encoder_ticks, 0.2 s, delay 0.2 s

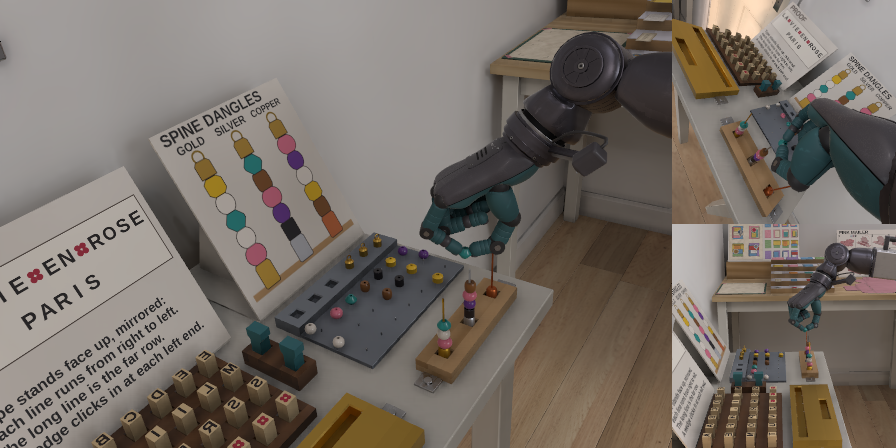R joints -15 96 64 28 -66 -41, 628 251 898, 0 8 -100, 61 79 7, 0, tips 18 36 104, 19 58 103, 7 32 71, -8 29 65, -17 31 57. Torso joints 528. Base. Camera 186 635 1300, 76 -39 -51, -51 -85 -11
1882,3146,64,2367,1296,1582,0,18,36,104,19,58,103,7,32,71,-8,29,65,-17,31,57,528,0,0,2048

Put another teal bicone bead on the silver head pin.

1884,3147,61,2366,1288,1583,0,18,39,101,20,54,101,7,32,71,-9,29,63,-16,31,59,528,0,0,2048
